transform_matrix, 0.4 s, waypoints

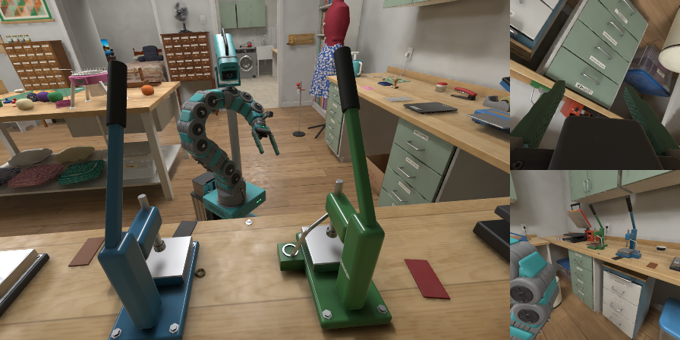R 305 31 777, 74 -42 -52, 25 90 -37, 80. Camera 908 -711 1237, -59 63 -50, 75 66 -5
matrix: -0.623 0.253 0.740 0.305 -0.139 0.895 -0.423 0.031 -0.770 -0.367 -0.522 0.777; gripper: 0.080

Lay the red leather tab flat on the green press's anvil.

matrix: -0.622 0.254 0.741 0.306 -0.139 0.895 -0.424 0.030 -0.771 -0.367 -0.521 0.820
